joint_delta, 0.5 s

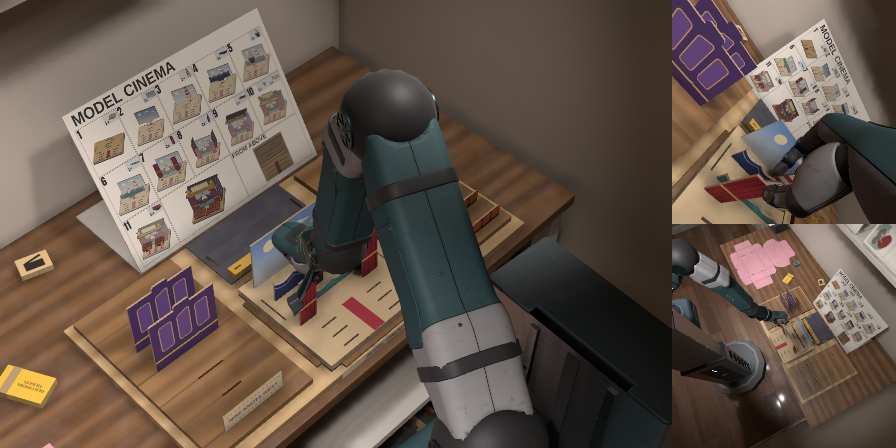R joints 108 45 119 -28 -24, -107 -510 154, -28 -8 -96, 1 -100 8, 6, tips 15 32 124, 16 62 126, 6 44 74. Torso joints 782. Base. Camera 535 334 1380, -44 -53 -73, -77 64 0

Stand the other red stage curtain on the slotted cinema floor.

R420476513524553501t500500500i500501500m500500500
